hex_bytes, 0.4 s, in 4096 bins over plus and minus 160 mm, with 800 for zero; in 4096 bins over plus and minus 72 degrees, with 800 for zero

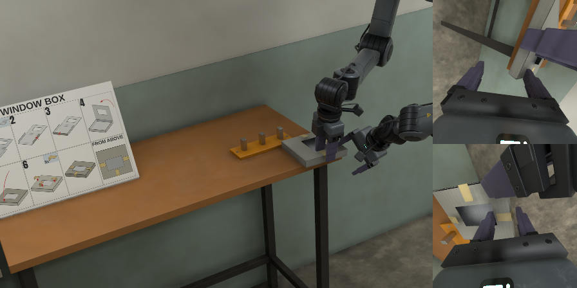R 240 882 1634, -7 98 16, 39 18 -90, 46. L 312 911 1642, -48 67 57, -43 -75 51, 86. Base. Camera 1709, -4 45 89, 100 9 0

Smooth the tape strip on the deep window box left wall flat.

7F97BE81480080280E81B800800800800800800169800800800
